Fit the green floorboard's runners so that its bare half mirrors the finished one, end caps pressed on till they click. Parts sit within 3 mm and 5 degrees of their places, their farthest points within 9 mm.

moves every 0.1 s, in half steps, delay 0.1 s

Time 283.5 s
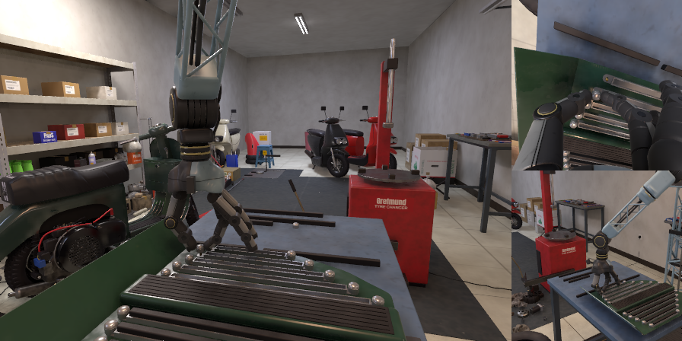C511 R468569399500600500600500499013t500480675i530611667m500517677r470610668e508416330

R500502500
hold
hold
Rt500501500m500498500
Rt500501500m500499500
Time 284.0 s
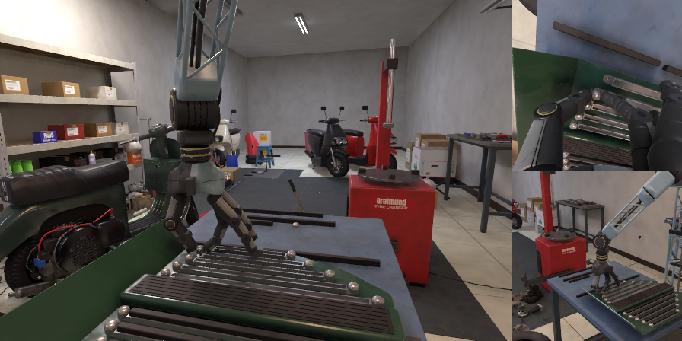C511 R468570399500600500600500499013t500480675i530611667m500517677r470610668e508417331

Rt500499500m500501500
Rt500499500
Rt500498500m500501500
Rm500501500
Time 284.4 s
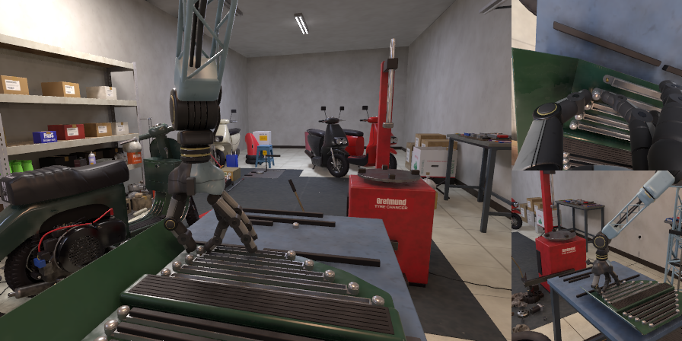C511 R468570399500600500600500499016t500479676i530611667m500518678r470610668e508417331

Ri500503498m500502500r500503498
Rt500499500i500508494r500508494
Rt500499500i500510493m500502500r500511492
Ri500509493r500510493
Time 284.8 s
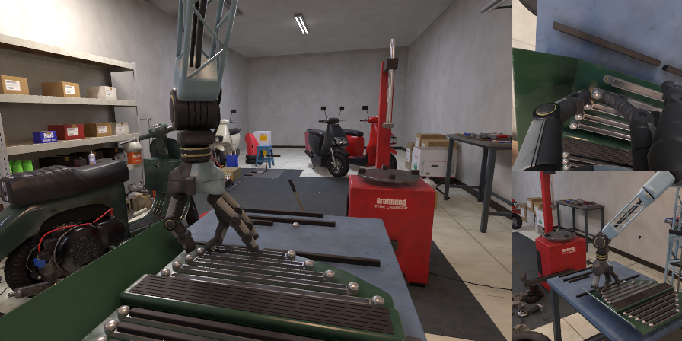C511 R468570399500600500600500499018t500478676i530615664m500520678r470614665e508417331

R500494500i500507495r500507495
R500484500i500505496r500504497e500492491
R506476501
R516478500r500501499
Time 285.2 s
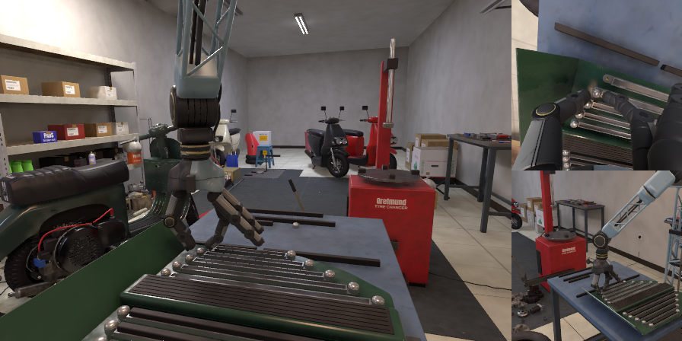C511 R468568400500600500600500499020t500477676i530625657m500520678r470624658e508416330

R523486499i500501499
R528498499
R523510499
R512522499r500502498
